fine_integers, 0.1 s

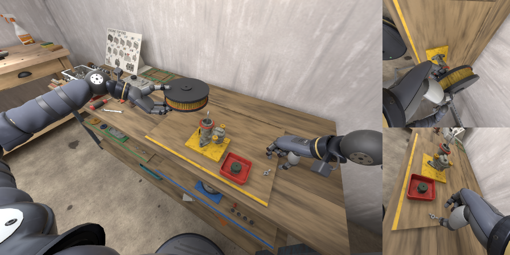R 444 -206 109, 0 0 -100, 72 69 0, 17, tips 15 24 125, 15 69 125, 6 43 74, -10 40 66, -22 39 60. L 534 198 257, 33 -93 18, -8 16 98, 42, tips 15 -19 124, 21 -76 125, 4 -76 125, -12 -75 121, -28 -72 109. Base. Camera 128 18 540, 67 17 -72, 24 -97 0
44399,-20562,10852,-12273,-28871,-16,1701,1510,2425,12456,1539,6946,12518,640,4306,7417,-1002,4031,6593,-2154,3879,5989,53375,19765,25653,13772,2244,3040,4171,1530,-1948,12403,2101,-7634,12528,440,-7604,12500,-1240,-7485,12147,-2818,-7183,10940,0,0,0

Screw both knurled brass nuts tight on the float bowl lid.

44485,-20599,7285,-12382,-28888,22,1755,1500,2421,12456,1533,6853,12512,636,4318,7441,-1004,4032,6558,-2130,3872,5992,52492,14673,25722,13618,2166,3097,2712,1500,-4132,11823,2106,-6295,12266,465,-6804,12301,-1227,-7192,12056,-2733,-7086,10910,8,0,-3
